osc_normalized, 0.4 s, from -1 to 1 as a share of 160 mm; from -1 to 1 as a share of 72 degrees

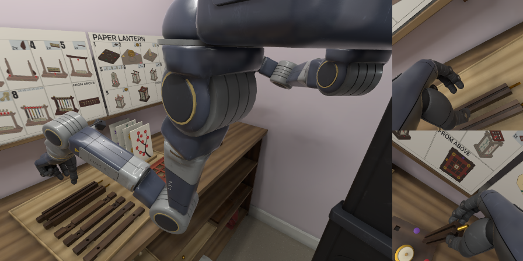R 677 -155 270, -7 3 -100, 94 32 -5, 16, tips 16 29 125, 25 60 126, 7 60 125, -10 43 56, -22 41 51. L 484 426 109, 7 -4 -100, -87 -49 -5, 34, tips 15 -22 124, 24 -71 125, 6 -71 125, -10 -41 66, -22 -39 59. Base. Camera -128 366 498, 76 -50 -41, -54 -84 3

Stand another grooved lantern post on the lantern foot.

[0.076, -0.110, -0.249, -0.022, -0.043, 0.041, 0.96, 0.000, 0.000, 0.000, 0.000, 0.000, 0.000, 0.000, 0.000, 0.000, 0.000, 0.000, 0.000, 0.000, 0.000, 0.000, 0.021, 0.143, -0.261, 0.020, 0.044, -0.025, 0.29, 0.000, 0.000, 0.000, 0.000, 0.000, 0.000, 0.000, 0.000, 0.000, 0.000, 0.000, 0.000, 0.000, 0.000, 0.000, 0.000, 0.000, 0.000]
